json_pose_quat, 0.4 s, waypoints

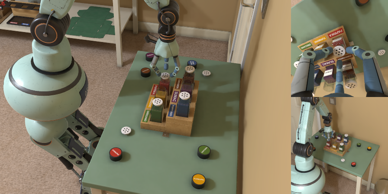R 397 -36 137, 0 0 -100, 91 41 0, 40, tips 0 -28 146, 24 14 147, -24 14 147. Base. Camera 318 -1093 954, 0 74 -67, 100 0 0
{"arm": {"position": [0.397, -0.036, 0.137], "rotation": [0.001, 0.542, 0.841, -0.002], "gripper": 0.040, "thumb": [0.000, -0.028, 0.146], "index": [0.024, 0.014, 0.147], "middle": [-0.024, 0.014, 0.147]}, "base": [0.000, 0.000, 0.000]}

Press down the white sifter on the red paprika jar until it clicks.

{"arm": {"position": [0.397, -0.036, 0.132], "gripper": 0.009, "thumb": [0.000, -0.011, 0.143], "index": [0.006, 0.003, 0.141], "middle": [-0.006, 0.004, 0.141]}}
